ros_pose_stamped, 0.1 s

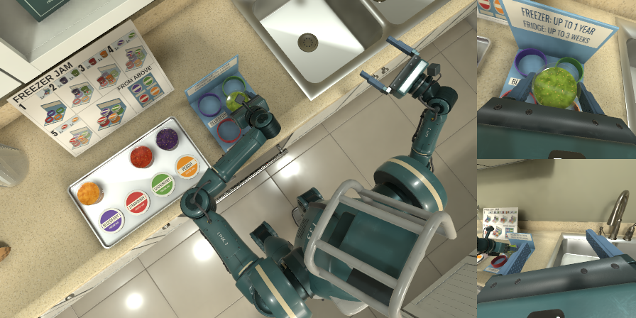R 377 -396 294, 97 25 -7, 26 -95 16, 110. L 563 -41 87, 72 0 -69, 0 -100 -1, 79. Base. Camera 258 185 1239, 13 -10 -99, -60 -80 0
right_pose: {position: {x: 0.3766, y: -0.3957, z: 0.2939}, orientation: {x: -0.716, y: -0.151, z: -0.681, w: 0.031}}
right_gripper: {position: 0.1100}
left_pose: {position: {x: 0.5632, y: -0.0410, z: 0.0872}, orientation: {x: -0.920, y: 0.001, z: -0.393, w: 0.003}}
left_gripper: {position: 0.0792}
base: {forward: 0.0000, left: 0.0000, turn_left: 0.000}

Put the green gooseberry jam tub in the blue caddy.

right_pose: {position: {x: 0.3764, y: -0.3956, z: 0.2940}, orientation: {x: -0.716, y: -0.151, z: -0.681, w: 0.031}}
left_pose: {position: {x: 0.5735, y: -0.0474, z: 0.0872}, orientation: {x: -0.920, y: 0.001, z: -0.393, w: 0.003}}
left_gripper: {position: 0.0700}
base: {forward: -0.0001, left: 0.0001, turn_left: 0.000}
